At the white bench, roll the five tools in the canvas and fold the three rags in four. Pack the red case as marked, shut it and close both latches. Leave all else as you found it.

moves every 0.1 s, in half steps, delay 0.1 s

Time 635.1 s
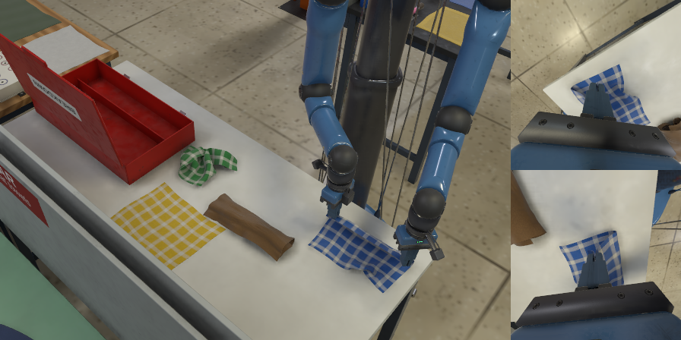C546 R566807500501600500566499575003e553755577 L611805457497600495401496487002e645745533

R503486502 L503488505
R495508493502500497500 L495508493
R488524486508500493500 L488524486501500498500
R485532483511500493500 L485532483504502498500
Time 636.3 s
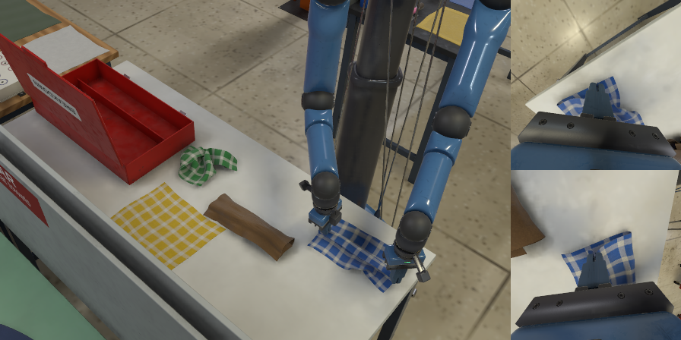C546 R560820493513598514565481573003e554755565 L605820451500600499401500489002e638737521

R491520493507500495500 L490524490501502498500
R492516494505500497500 L495516493
L497508498
hold
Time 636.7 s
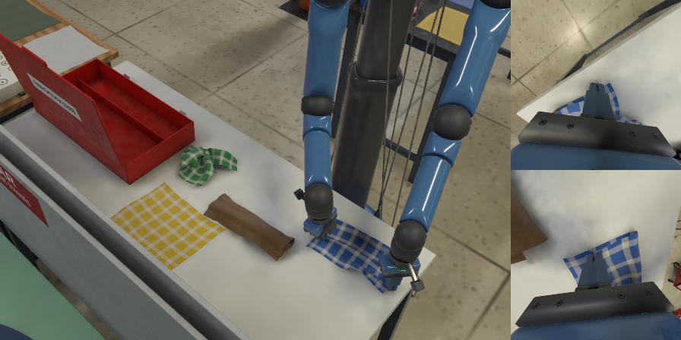C546 R558825491516597519564475573003e553754559 L603825449500600500400500491002e634729513

hold
hold
hold
R500500500500500500517 L500500500500500500514
hold
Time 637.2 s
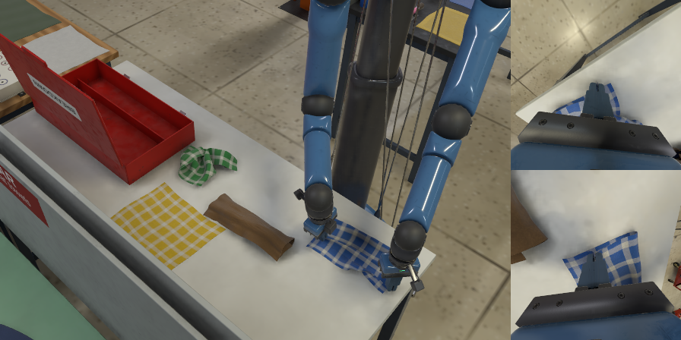C546 R558824491516597519564475573003e553754559 L603825449500600500400500491002e633728512

hold
hold
hold
hold
